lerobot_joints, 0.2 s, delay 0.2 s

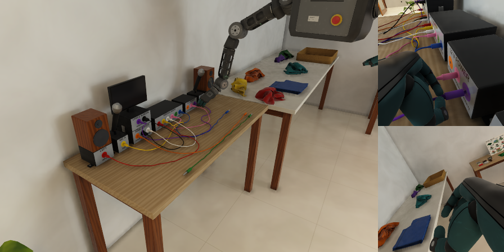R joints -33 46 -12 134 67 -15 26, 345 -99 369, 8 89 -44, 99 -2 15, 9, tips 18 30 106, 18 64 108, 7 43 75, -10 40 66. L joints -36 60 -58 59 64 -40 -143, -261 649 31, -20 46 -86, 95 30 -7, 0, tips 16 -37 106, 19 -53 108, 7 -45 65, -10 -42 57. Torso joints 612. Base. Camera -1373 -566 726, 57 68 -46, 76 -65 -1
{"right_j1.pos": -32.8, "right_j2.pos": 46.0, "right_j3.pos": -12.1, "right_j4.pos": 134.1, "right_j5.pos": 67.3, "right_j6.pos": -14.7, "right_j7.pos": 26.1, "right_grip.pos": 9, "right_thumb_x.pos": 17.8, "right_thumb_y.pos": 29.8, "right_thumb_z.pos": 106.1, "right_index_x.pos": 17.6, "right_index_y.pos": 63.8, "right_index_z.pos": 107.7, "right_middle_x.pos": 6.6, "right_middle_y.pos": 43.0, "right_middle_z.pos": 74.5, "right_ring_x.pos": -10.0, "right_ring_y.pos": 40.2, "right_ring_z.pos": 66.1, "left_j1.pos": -36.1, "left_j2.pos": 60.2, "left_j3.pos": -58.0, "left_j4.pos": 58.7, "left_j5.pos": 63.5, "left_j6.pos": -39.6, "left_j7.pos": -142.9, "left_grip.pos": 0, "left_thumb_x.pos": 16.1, "left_thumb_y.pos": -36.7, "left_thumb_z.pos": 106.3, "left_index_x.pos": 18.9, "left_index_y.pos": -52.7, "left_index_z.pos": 108.2, "left_middle_x.pos": 6.8, "left_middle_y.pos": -44.6, "left_middle_z.pos": 64.5, "left_ring_x.pos": -10.2, "left_ring_y.pos": -42.5, "left_ring_z.pos": 57.0, "t1.pos": 611.8, "forward.pos": 0.0, "left.pos": 0.0, "turn_left.pos": 0.0}

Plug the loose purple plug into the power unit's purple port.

{"right_j1.pos": -32.8, "right_j2.pos": 46.0, "right_j3.pos": -12.1, "right_j4.pos": 134.1, "right_j5.pos": 67.3, "right_j6.pos": -14.7, "right_j7.pos": 26.2, "right_grip.pos": 9, "right_thumb_x.pos": 17.9, "right_thumb_y.pos": 29.9, "right_thumb_z.pos": 106.1, "right_index_x.pos": 17.0, "right_index_y.pos": 64.0, "right_index_z.pos": 107.7, "right_middle_x.pos": 6.6, "right_middle_y.pos": 43.1, "right_middle_z.pos": 74.7, "right_ring_x.pos": -10.1, "right_ring_y.pos": 40.2, "right_ring_z.pos": 66.2, "left_j1.pos": -36.8, "left_j2.pos": 61.1, "left_j3.pos": -56.7, "left_j4.pos": 53.6, "left_j5.pos": 69.8, "left_j6.pos": -38.0, "left_j7.pos": -151.3, "left_grip.pos": 0, "left_thumb_x.pos": 18.2, "left_thumb_y.pos": -44.9, "left_thumb_z.pos": 102.4, "left_index_x.pos": 20.3, "left_index_y.pos": -44.8, "left_index_z.pos": 104.0, "left_middle_x.pos": 6.8, "left_middle_y.pos": -44.6, "left_middle_z.pos": 62.8, "left_ring_x.pos": -10.2, "left_ring_y.pos": -42.9, "left_ring_z.pos": 56.3, "t1.pos": 611.8, "forward.pos": -0.1, "left.pos": 0.0, "turn_left.pos": 0.0}
